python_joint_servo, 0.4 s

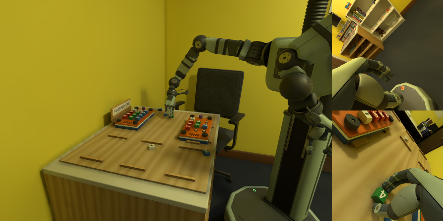R joints 115 52 -28 77 -49 -24 -76, 403 -496 24, -1 0 -100, 75 66 -1, 33, tips 13 17 104, 20 62 105, 5 62 105, -8 34 55. L joints 128 15 34 110 67 -48 129, 358 237 151, 1 0 -100, 86 -51 1, 35, tips 12 -15 104, 20 -63 105, 6 -63 105, -9 -34 56. Torso joints 712. Base. Camera 948 436 433, -45 -83 -33, -88 48 0
right.servo_j([2.006, 0.912, -0.490, 1.351, -0.861, -0.424, -1.331])
right.gripper.move(0.033)
right.move_thumb(0.013, 0.017, 0.104)
right.move_index(0.020, 0.062, 0.105)
right.move_middle(0.005, 0.062, 0.105)
right.move_ring(-0.008, 0.034, 0.055)
left.servo_j([2.226, 0.260, 0.594, 1.928, 1.177, -0.840, 2.253])
left.gripper.move(0.035)
left.move_thumb(0.012, -0.015, 0.104)
left.move_index(0.020, -0.063, 0.105)
left.move_middle(0.006, -0.063, 0.105)
left.move_ring(-0.009, -0.034, 0.056)
torso.move(0.712)
base.move(0.000, 0.000, 0.000)

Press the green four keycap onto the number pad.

right.servo_j([2.000, 0.913, -0.486, 1.347, -0.863, -0.426, -1.333])
right.gripper.move(0.024)
right.move_thumb(0.013, 0.022, 0.104)
right.move_index(0.020, 0.059, 0.105)
right.move_middle(0.005, 0.057, 0.105)
left.move_index(0.020, -0.062, 0.105)
